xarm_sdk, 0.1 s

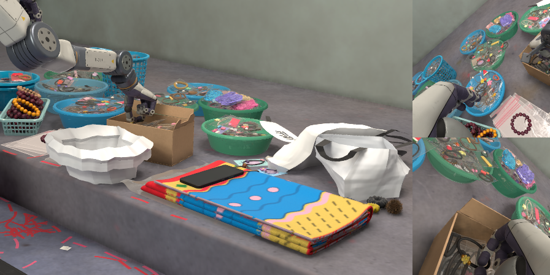R 692 -228 87, 0 0 -100, 100 4 0, 0, tips 18 37 106, 19 53 107, 6 44 66, -10 41 60, -21 40 54. L 451 -9 360, 0 0 -100, -100 0 0, 96, tips 15 12 123, 21 -106 124, 4 -106 125, -13 -107 122, -28 -104 102. Camera -678 -1662 620, 73 62 -28, 66 -75 4
right.set_servo_cartesian([692.4, -228.2, 87.1, -179.9, 0.1, 92.3])
right.set_gripper_position(0)
right.move_thumb(17.6, 36.8, 106.5)
right.move_index(19.2, 53.2, 107.5)
right.move_middle(6.4, 44.4, 65.8)
right.move_ring(-9.7, 41.2, 59.6)
right.move_little(-21.3, 40.3, 53.5)
left.set_servo_cartesian([451.3, -8.9, 359.7, 180.0, 0.0, -90.0])
left.set_gripper_position(850)
left.move_thumb(15.1, 12.0, 123.1)
left.move_index(21.1, -105.7, 124.2)
left.move_middle(4.0, -106.2, 125.3)
left.move_ring(-12.6, -106.9, 121.5)
left.move_little(-28.2, -104.4, 102.2)

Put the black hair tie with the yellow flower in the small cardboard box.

right.set_servo_cartesian([692.4, -228.1, 87.1, -179.9, 0.1, 92.3])
right.set_gripper_position(112)
right.move_thumb(17.7, 27.2, 106.8)
right.move_index(17.2, 67.0, 107.9)
right.move_middle(6.4, 43.5, 71.0)
right.move_ring(-9.7, 40.5, 65.6)
right.move_little(-21.1, 39.8, 57.6)
